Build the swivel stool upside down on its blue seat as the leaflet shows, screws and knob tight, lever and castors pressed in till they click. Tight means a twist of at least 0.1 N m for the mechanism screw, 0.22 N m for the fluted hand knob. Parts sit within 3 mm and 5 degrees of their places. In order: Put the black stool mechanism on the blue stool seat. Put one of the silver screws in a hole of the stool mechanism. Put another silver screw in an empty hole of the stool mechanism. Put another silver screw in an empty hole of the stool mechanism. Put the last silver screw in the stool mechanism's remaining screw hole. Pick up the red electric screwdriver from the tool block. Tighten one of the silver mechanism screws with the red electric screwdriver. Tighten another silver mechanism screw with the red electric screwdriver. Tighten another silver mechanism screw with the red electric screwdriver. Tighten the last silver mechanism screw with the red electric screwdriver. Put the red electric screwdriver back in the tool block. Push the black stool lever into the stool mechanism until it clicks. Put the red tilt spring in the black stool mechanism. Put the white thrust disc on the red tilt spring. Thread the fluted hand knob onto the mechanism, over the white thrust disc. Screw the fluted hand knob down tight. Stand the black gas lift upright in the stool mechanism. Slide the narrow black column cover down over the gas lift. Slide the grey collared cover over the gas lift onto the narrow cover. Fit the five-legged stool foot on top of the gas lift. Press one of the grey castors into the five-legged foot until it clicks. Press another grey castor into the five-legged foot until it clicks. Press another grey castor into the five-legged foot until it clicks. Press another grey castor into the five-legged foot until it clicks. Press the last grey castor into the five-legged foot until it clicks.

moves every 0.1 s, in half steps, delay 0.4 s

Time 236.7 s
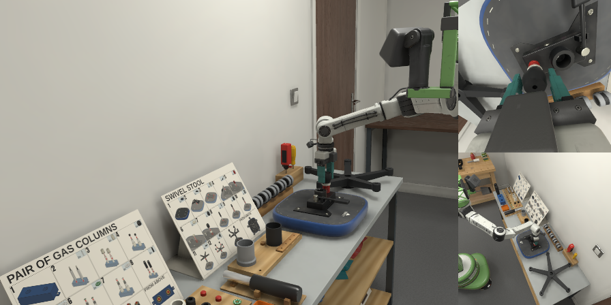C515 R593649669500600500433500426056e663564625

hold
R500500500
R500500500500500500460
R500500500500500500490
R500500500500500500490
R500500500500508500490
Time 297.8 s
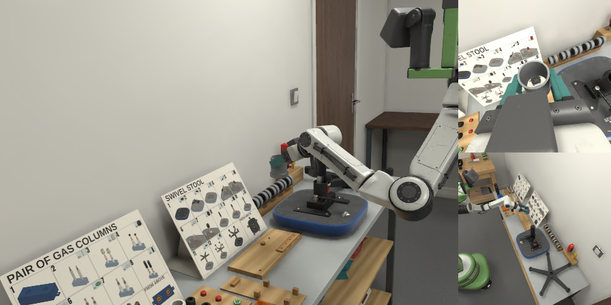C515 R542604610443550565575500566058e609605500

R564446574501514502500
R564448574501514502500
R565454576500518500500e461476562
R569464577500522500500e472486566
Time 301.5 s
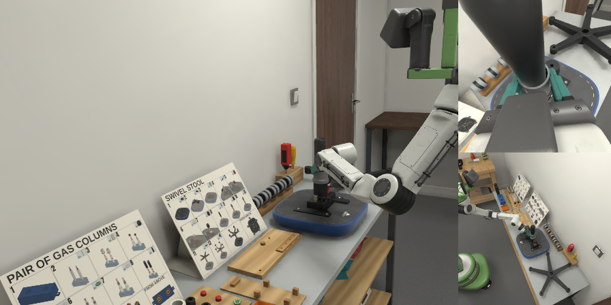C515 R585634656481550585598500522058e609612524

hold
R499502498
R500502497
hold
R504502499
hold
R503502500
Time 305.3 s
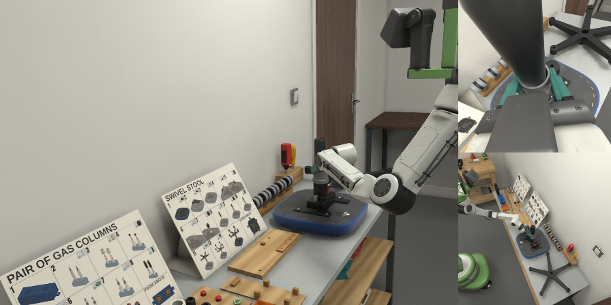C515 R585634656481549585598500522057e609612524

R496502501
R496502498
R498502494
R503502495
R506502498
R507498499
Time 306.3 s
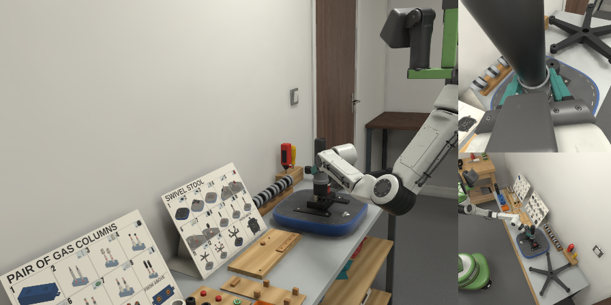C515 R585634655481550585597500522057e609612524

R498498504
R496498501
R496500498
R499502496
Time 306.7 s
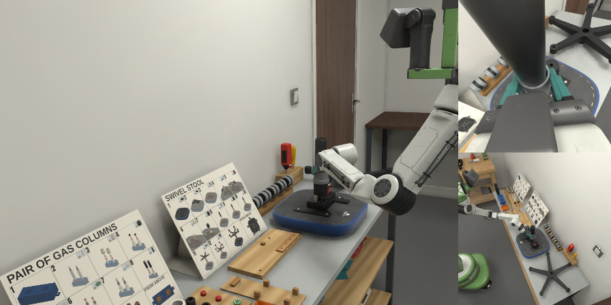C515 R585634656481550584597500522057e609612525

R503504497
hold
R502502499
hold
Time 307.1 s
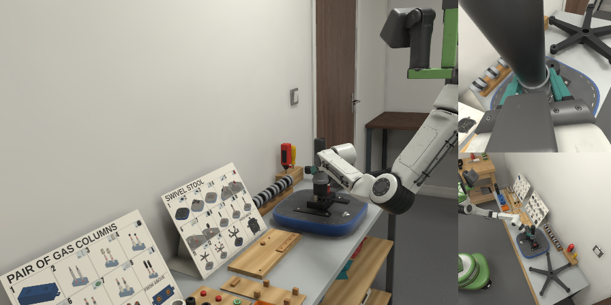C515 R585634656481550584598500522057e609612525

hold
hold
R502502499
R502506499
R501508502
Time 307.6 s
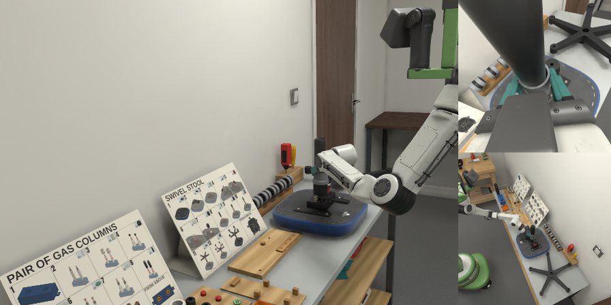C515 R585635656481550584598500522057e609612524

R501506502
hold
hold
R500502500500500500511
hold
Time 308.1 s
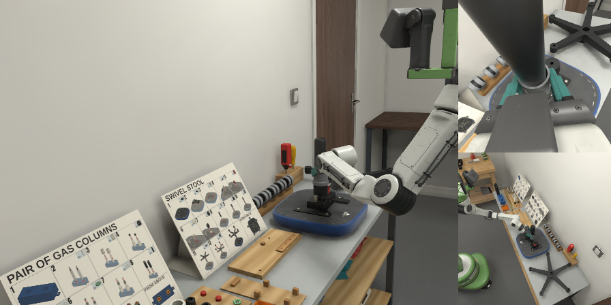C515 R585636656481550584598500522057e610612524

hold
hold
R500498500
hold
hold
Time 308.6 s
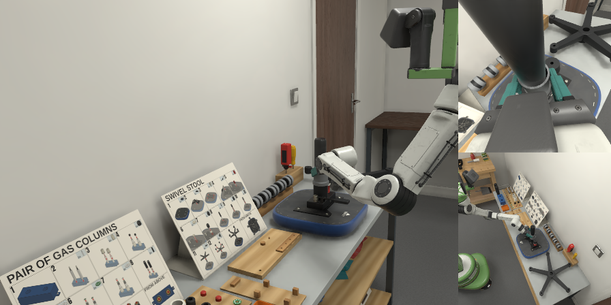C515 R585637656481550585598500522068e610612524

hold
R506484474
R512468450
R513460441
R511456448499496498479
R504436462496490498500
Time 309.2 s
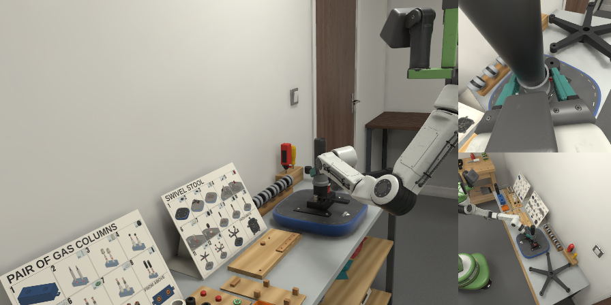C515 R586634652481550585597500522068e610613523

R497418479496484498500
R490408495496480498500
R487404503495476497500
R485402507493476498500
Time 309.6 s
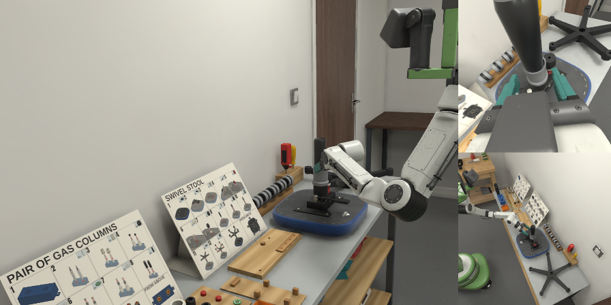C515 R587625643478551583597500526066e613613514

R484402509493476498500
R485404510495476497500
R489410509496476498500
R494442505497484500500
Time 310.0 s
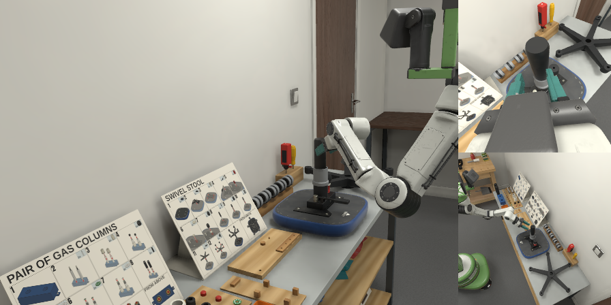C515 R585606643466554577591499540047e608611524

R497476503
hold
hold
hold
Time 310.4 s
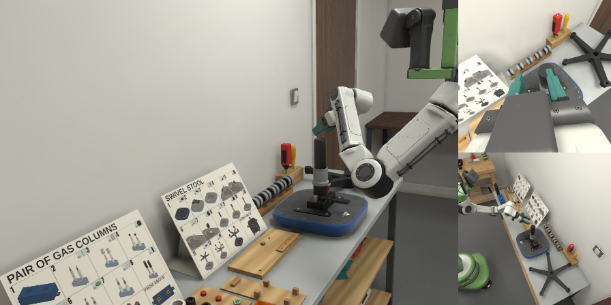C515 R582588645456558569584500554047e596601536

hold
hold
R500502497
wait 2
R500500500
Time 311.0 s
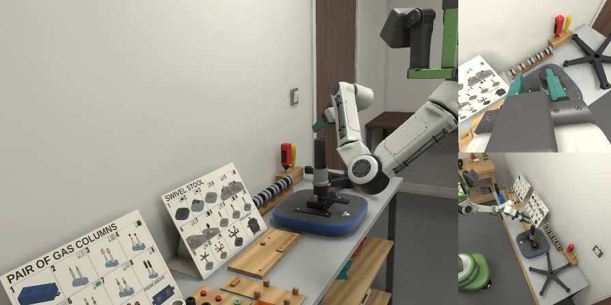C515 R582588645456558569584500554047e596601536

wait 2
B500498500
B501492500
B503483499
B504475499
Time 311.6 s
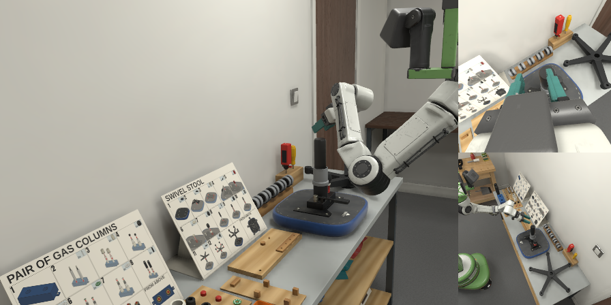C515 R582588645456558569584500554047e596601536

B505467499
B507458499
B508451498
B509445498
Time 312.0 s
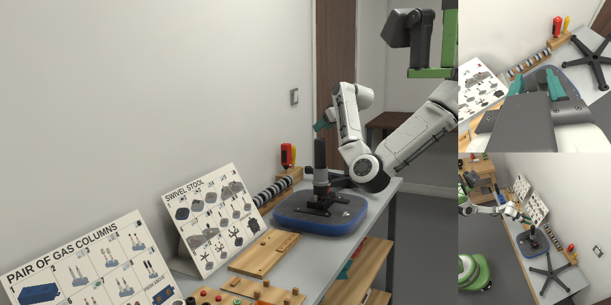C515 R586588653456558569584500554047e599601543

B509440498
B510436498
B511434498
B511432498
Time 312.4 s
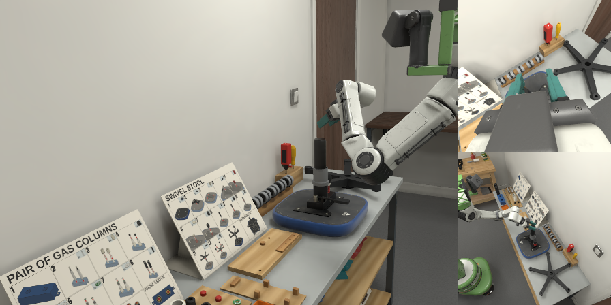C515 R594588672456558569584500554047e607601563

B510432497
B510433497
B510435498
B510439498
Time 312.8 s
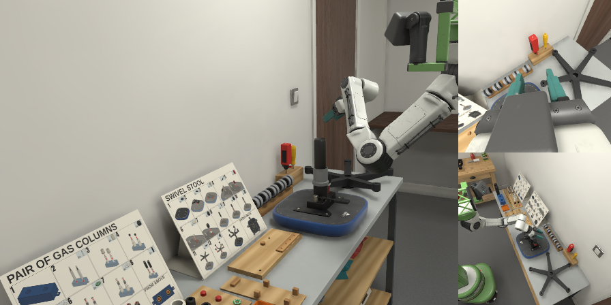C515 R606588700457558569585500553047e619601591

B509444498
B508450498
B507457498
B506464499
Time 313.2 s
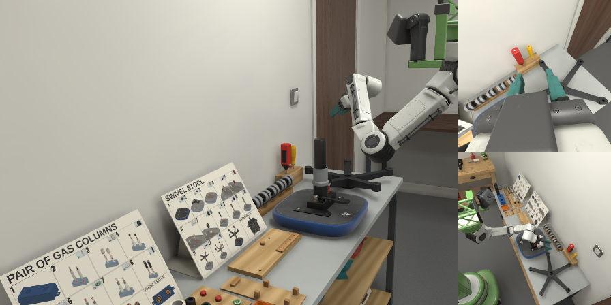C515 R619588727457558570585500552047e630601618

B504472499
B503481499
B502491500
hold
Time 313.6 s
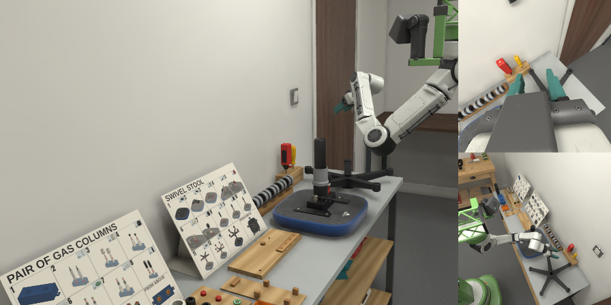C515 R627588746457558570585500552047e638601637

hold
hold
hold
hold
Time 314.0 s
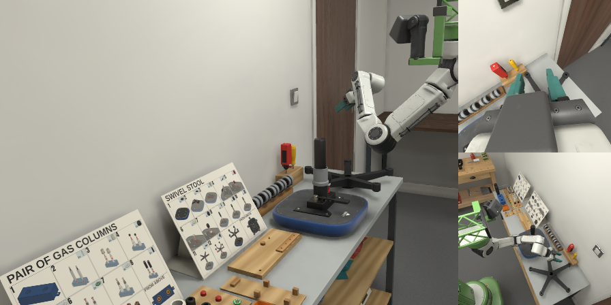C515 R629588751458558570585500552047e640601642

B500500500
R499502498
R497506497499498498500
R493514492
R491522489497496497500
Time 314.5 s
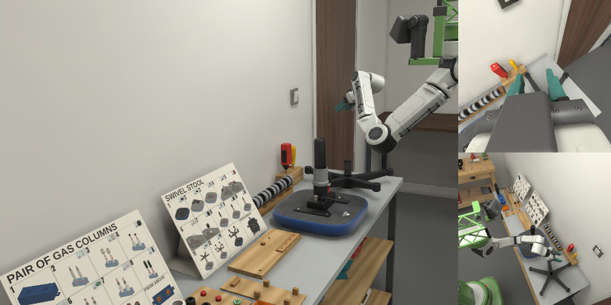C515 R629588751458558570585500552047e640601642

R487530485499496496500e524522488
R484536482498494494500e527526485
R485544479496492493500e530528482
R483550475496492493500e534530481
